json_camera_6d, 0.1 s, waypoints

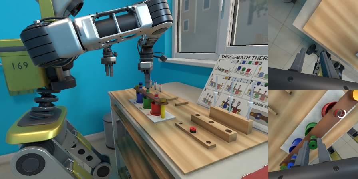R 70 -24 783, 6 96 26, -24 27 -93, 19. L -172 -105 1074, 5 96 26, 71 15 -69, 36. Base. Camera 325, -5 -96 -26
{"right": {"position": [0.070, -0.024, 0.783], "rotation": [0.969, 0.009, -0.246, -0.239, 0.267, -0.934], "gripper": 0.019}, "left": {"position": [-0.172, -0.105, 1.074], "rotation": [0.700, -0.223, 0.678, 0.712, 0.149, -0.686], "gripper": 0.036}, "base": [0.000, 0.000, 0.000]}

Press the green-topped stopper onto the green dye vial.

{"right": {"position": [0.070, -0.020, 0.784], "rotation": [0.967, 0.017, -0.255, -0.250, 0.268, -0.930], "gripper": 0.012}, "left": {"position": [-0.171, -0.105, 1.074], "rotation": [0.700, -0.223, 0.678, 0.712, 0.149, -0.686], "gripper": 0.036}, "base": [0.000, 0.000, 0.000]}
